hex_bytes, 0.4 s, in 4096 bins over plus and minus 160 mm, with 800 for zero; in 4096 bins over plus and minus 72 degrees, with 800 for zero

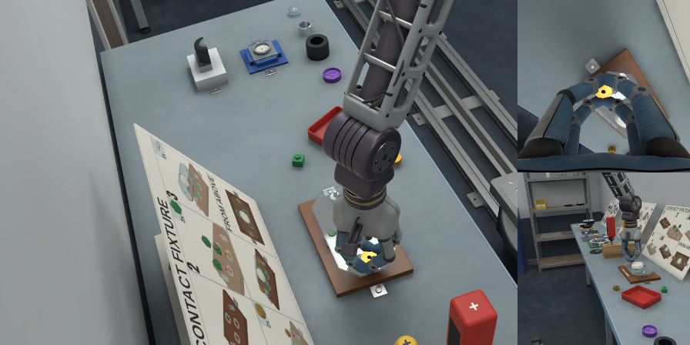R 36 873 615, 0 100 0, -93 0 36, 0, tips 19 -3 146, 18 5 147, -18 2 145, -18 -5 145. Base. Camera 924, -12 72 68, 99 16 0

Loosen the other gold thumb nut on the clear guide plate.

8018038017FD7FF249FFF800800800800800800800800800800800800800800800
